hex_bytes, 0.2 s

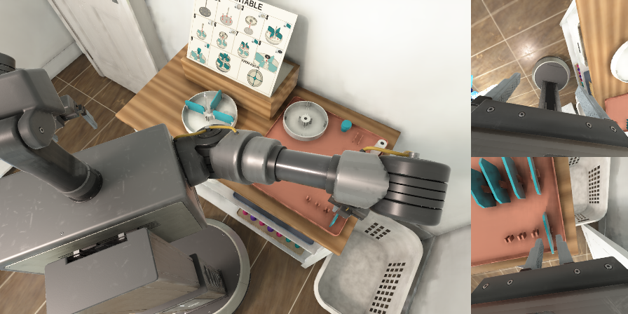R 292 925 258, 0 100 0, 82 0 -57, 26. L -531 691 454, 0 100 0, 94 0 35, 110. Base. Camera 1003, -5 89 45, 100 6 0

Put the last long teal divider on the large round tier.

8077F68AB800800800C42800800800800800800000800800800
